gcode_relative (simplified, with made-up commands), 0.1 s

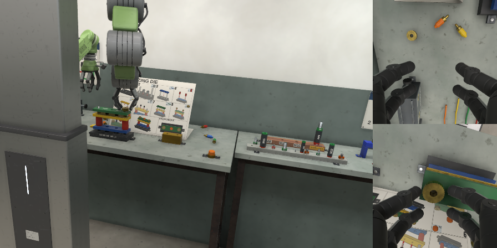R 397 -64 153, 0 0 -100, -26 97 0, 36, tips 19 -26 146, 18 26 147, -18 25 147, -18 -25 147. L 546 202 186, 0 0 -100, -100 1 0, 56, tips 18 36 146, 18 -36 146, -18 -36 146, -18 35 146. Base. Camera -844 -605 499, 94 18 -30, 22 -97 7

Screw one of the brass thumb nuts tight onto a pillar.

T1 G91 G1 X-2.4 Y3.4 Z-0.3 A-0.1 B0.1 C12.3 S35.8
T2 G91 G1 X0.0 Y0.0 Z0.0 A0.0 B0.0 C0.0 S56.3
